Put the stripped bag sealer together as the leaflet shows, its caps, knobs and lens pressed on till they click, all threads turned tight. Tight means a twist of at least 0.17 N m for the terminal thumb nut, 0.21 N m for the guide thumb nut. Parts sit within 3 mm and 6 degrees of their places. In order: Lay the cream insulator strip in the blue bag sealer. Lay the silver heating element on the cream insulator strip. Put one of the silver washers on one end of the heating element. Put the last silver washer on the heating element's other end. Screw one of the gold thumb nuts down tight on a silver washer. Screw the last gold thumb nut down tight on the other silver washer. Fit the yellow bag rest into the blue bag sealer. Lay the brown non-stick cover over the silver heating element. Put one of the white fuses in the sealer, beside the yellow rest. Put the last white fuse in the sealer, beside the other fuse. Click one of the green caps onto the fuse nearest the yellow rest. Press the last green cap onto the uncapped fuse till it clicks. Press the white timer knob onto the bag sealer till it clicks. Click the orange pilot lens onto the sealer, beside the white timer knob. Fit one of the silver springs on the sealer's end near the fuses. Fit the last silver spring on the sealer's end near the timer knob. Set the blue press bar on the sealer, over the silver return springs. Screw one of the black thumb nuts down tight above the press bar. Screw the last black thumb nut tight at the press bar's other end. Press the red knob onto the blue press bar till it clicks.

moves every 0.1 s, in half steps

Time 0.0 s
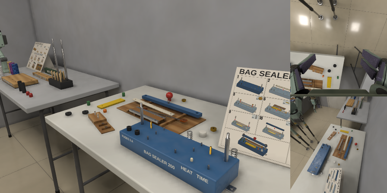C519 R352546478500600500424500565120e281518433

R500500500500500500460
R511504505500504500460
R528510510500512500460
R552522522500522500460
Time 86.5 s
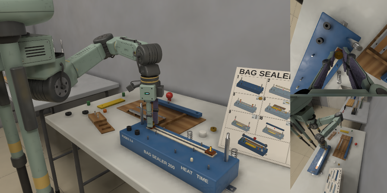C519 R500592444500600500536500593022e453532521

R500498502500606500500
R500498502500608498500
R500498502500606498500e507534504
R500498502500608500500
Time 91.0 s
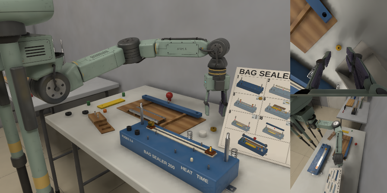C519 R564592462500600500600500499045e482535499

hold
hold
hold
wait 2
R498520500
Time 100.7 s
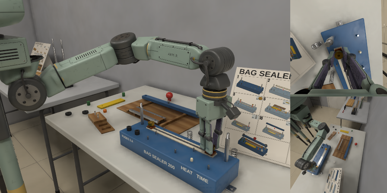C519 R543591399500600500410500457022e480528463

R498502500500544500500e500502502
R498502500500584500500
R498502500500608500500e503514505
R498502500500608500500
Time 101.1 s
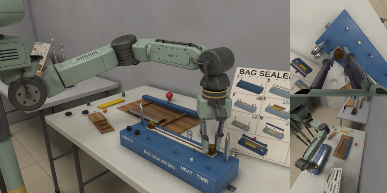C519 R543591399500600500401500513022e480530464

R498502500500612500500e503516505
R498502500500612500500
R498502500500610500500e503516503
R498502500500612500500
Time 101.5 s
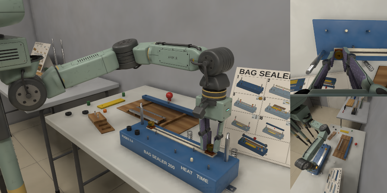C519 R543591399501600500439500579022e481533465

R498502500500614502500e502514502
R500502502500610502500
R500502502500610500500e501512504
R500502500500612500500
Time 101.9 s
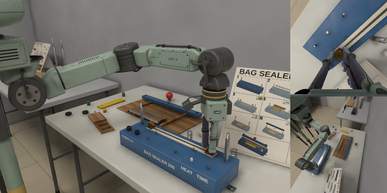C519 R543591399500600500513500599022e482536465

R500502500500612500500e502510500
R500502500500608500500
R500502500500610500500e502510500
R500502500500612500500
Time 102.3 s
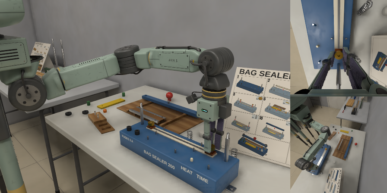C519 R543591399500600500573500568022e482538465

R500502500500610500500e502510500
R500502500500610500500
R500502500500610500500e502506498
R500502500500610500500
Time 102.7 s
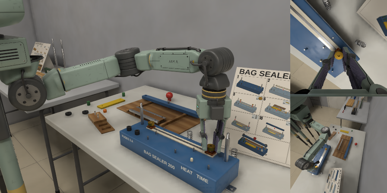C519 R543591399500600500599500487022e482540465

R500502500500612500500
R500502500500610500500e502508498
R500502498500610500500
R500502498500612500500e500504500
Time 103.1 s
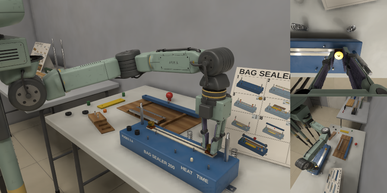C519 R543591399500600500561500421022e483542465

R500502498500610500500
R500502498500608500500e500504500
R500502498500612500500
R500502498500610500500
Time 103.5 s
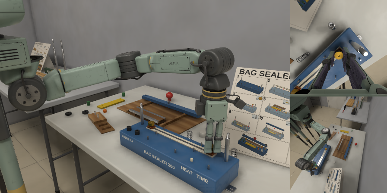C519 R543591399500600500488500401022e483543465

R498502498500612500500e500508502
R498500498500602500500
R498500498500568500500
hold
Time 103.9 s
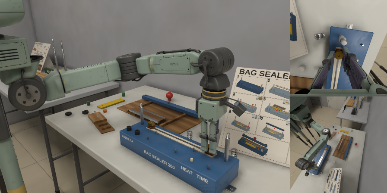C519 R543591399500600500435500424022e483545465

hold
hold
R498502500500500500510
R498502500500500500507
hold
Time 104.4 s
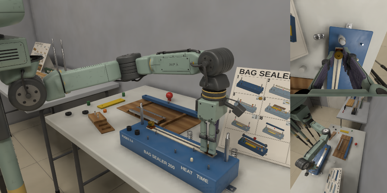C519 R543592399500600500434500425027e483545465

hold
R500498500500476500500e500490498
R500498500500434500500
R500498500500404500500e500492498
